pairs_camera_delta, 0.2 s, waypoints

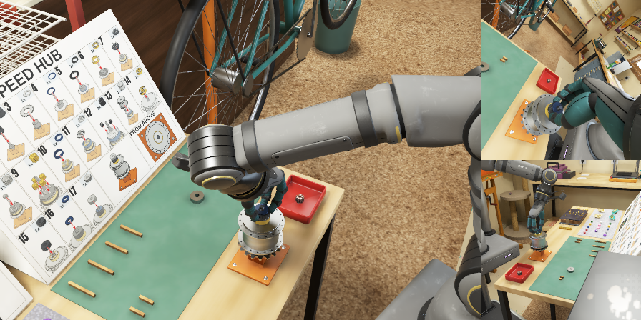R 32 77 802, -2 74 68, 69 -48 54, 18, tips 12 24 104, 21 54 105, 5 55 105. Camera 722, 1 -74 -68

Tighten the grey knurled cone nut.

position x=+0 y=+0 z=-1 rotation rx=+0.0 ry=+16.8 rz=+14.8 grip=-15 thumb thumb_x=+2 thumb_y=+10 thumb_z=-3 index index_x=-1 index_y=-5 index_z=-1 middle middle_x=+0 middle_y=-5 middle_z=-2
